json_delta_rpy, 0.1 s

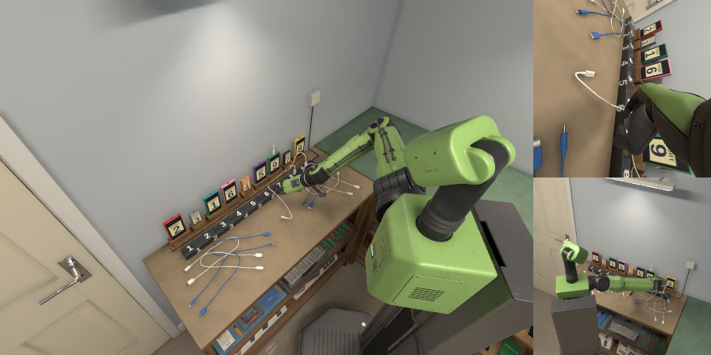R 387 -491 61, 18 -50 -85, 92 40 -5, 6, tips 18 32 107, 18 62 108, 6 44 74, -10 40 66. Base. Camera 315 371 1041, 14 -68 -72, -98 -18 -3

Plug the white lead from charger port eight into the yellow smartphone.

{"arm": {"position": {"x": -4.9, "y": 6.6, "z": 4.7}, "rotation": {"roll": 1.4, "pitch": -1.2, "yaw": -6.5}}}
